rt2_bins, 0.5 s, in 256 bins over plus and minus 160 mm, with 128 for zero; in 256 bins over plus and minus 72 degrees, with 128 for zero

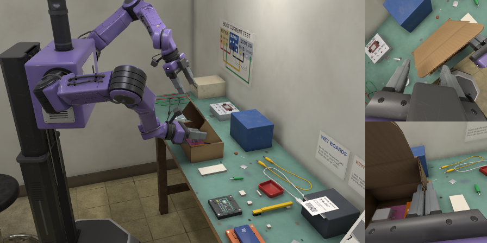R 549 -100 114, 92 27 -30, 28 -96 1, 6. L 496 45 258, 43 -2 -90, -56 -79 -24, 65. Base. Camera 444 -1313 779, 2 89 -45, 100 -3 -1

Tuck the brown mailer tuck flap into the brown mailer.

0 128 128 128 128 128 128 243 168 105 121 140 155 84 78 128 128 128
